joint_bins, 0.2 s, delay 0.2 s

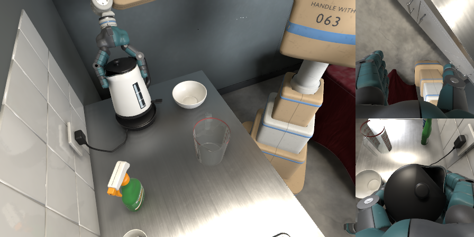R joints 11 81 54 116 -83 13, 478 -682 203, 48 44 -76, 68 -74 0, 120, tips 0 -73 180, 43 72 183, 14 72 183, -14 72 183, -43 72 183. L joints 49 13 57 15 -105 97, 655 241 34, 0 0 -100, 0 -100 0, 156, tips 0 97 180, 43 -93 183, 14 -93 183, -14 -93 183, -43 -93 183. Torso joints 614. Camera 958 -206 719, -55 -30 -78, -41 91 -7

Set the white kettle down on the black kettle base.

124 129 129 131 130 126 171 128 128 128 128 128 128 128 128 128 128 128 128 128 128 128 128 128 128 128 128 128 255 128 128 128 128 128 128 128 128 128 128 128 128 128 128 128 128
